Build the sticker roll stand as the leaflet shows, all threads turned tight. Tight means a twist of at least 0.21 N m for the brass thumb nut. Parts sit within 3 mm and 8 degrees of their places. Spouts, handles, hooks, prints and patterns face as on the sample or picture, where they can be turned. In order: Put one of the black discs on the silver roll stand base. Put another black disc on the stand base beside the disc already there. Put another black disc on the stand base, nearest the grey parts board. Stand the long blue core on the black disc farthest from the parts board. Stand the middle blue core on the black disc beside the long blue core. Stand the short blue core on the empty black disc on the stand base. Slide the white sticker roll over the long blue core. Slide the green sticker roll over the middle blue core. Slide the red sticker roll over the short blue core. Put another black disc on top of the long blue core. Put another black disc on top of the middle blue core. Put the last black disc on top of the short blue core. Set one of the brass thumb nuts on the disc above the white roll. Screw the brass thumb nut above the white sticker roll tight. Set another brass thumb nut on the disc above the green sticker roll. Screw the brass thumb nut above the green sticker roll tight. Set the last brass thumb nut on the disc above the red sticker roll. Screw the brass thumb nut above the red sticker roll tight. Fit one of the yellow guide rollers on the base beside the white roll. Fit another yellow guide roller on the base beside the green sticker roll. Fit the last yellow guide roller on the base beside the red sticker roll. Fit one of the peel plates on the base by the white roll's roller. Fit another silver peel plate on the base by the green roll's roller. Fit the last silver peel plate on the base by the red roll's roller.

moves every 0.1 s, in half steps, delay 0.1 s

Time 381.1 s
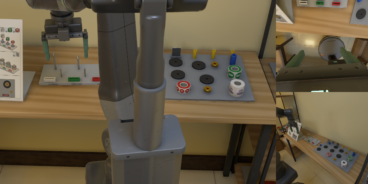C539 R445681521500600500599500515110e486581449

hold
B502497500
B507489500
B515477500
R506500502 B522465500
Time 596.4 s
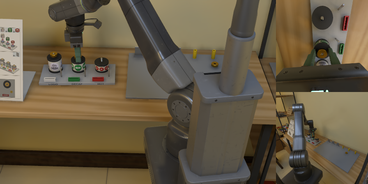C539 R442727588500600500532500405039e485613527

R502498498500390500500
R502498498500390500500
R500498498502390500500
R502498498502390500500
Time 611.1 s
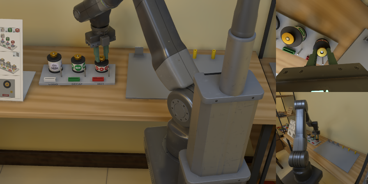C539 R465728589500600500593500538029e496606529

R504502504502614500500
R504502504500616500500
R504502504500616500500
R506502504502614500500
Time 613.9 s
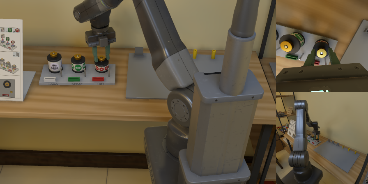C539 R465729590500600501582499557039e496606529

R502498498500378500500
R502498498500378500500
R502498498500378500500
R502496498502378498500
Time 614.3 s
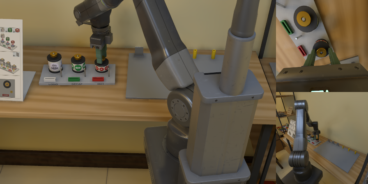C539 R465729589500600500507500600039e496606529

R502496500502378498500
R502498498500386500461
R502500500500426500500
R502498498500472500500
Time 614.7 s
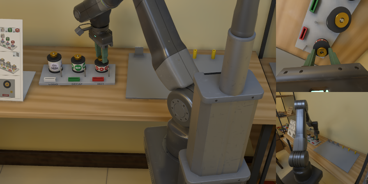C539 R465729589500600501430500572038e496606529

hold
R502498498500508500500
R502498498500550500500
R502498498500596500500
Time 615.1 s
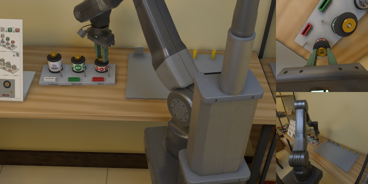C539 R466729590500600501431500572029e496606529

R502498498500618502500
R500498500500622502500
R500498500500622502500
R500498500500622500500
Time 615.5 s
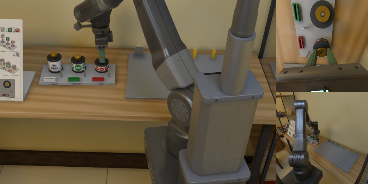C539 R466729589500600500509500600029e496606529

R500498502500622500500
R500498502502624502500
R500498504502624502500
R502498504502622502500
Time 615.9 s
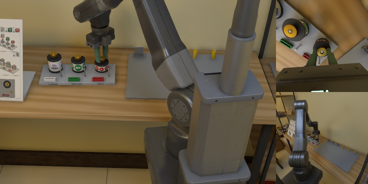C539 R465729589501600500583499555029e496606529

R502498504502622502500
R504498504502622502500
R504498504502622500500
R504498504502624500500
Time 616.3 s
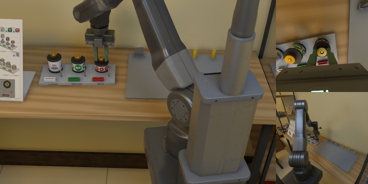C539 R465729589500600500595500470029e496606529

R506498504502624500500
R506498504502622500500
R506498502502622500500
R506498502500624500500
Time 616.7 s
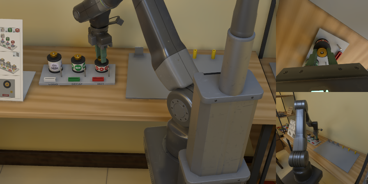C539 R465729589500600500536500407029e496606529

R506498502500624500500
R506498502502614500511
R506498500502572500500
R506498500502528500500
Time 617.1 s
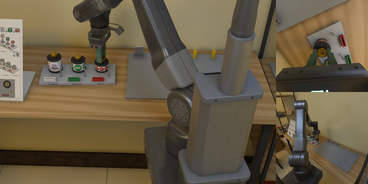C539 R465729589500600500455500411030e496606529

hold
hold
hold
hold
